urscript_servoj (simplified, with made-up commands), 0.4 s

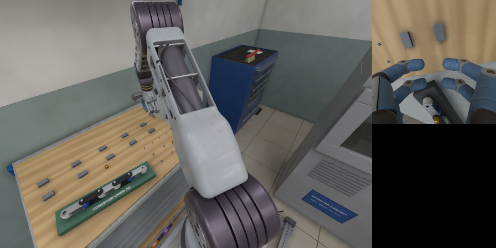R joints 24 50 79 0 51 -13, 869 -271 89, 0 0 -100, 98 -19 0, 27, tips 18 -22 131, 18 21 131, -18 21 131, -18 -20 131. Torso joints 464. Base. Camera 242 127 604, 51 -57 -65, -74 -67 0
servoj([0.4162, 0.8755, 1.3702, -0.0003, 0.8909, -0.2256])
rq_move(201)
set_thumb([0.018, -0.022, 0.131])
set_index([0.018, 0.021, 0.131])
set_middle([-0.018, 0.021, 0.131])
set_ring([-0.018, -0.020, 0.131])
set_torso([0.464])
set_base([0.000, 0.000, 0.0000])

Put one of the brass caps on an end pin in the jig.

servoj([0.4630, 1.0706, 1.0800, -0.0021, 0.9799, -0.2715])
rq_move(204)
set_thumb([0.018, -0.020, 0.130])
set_index([0.018, 0.020, 0.131])
set_middle([-0.018, 0.020, 0.131])
set_ring([-0.018, -0.020, 0.130])
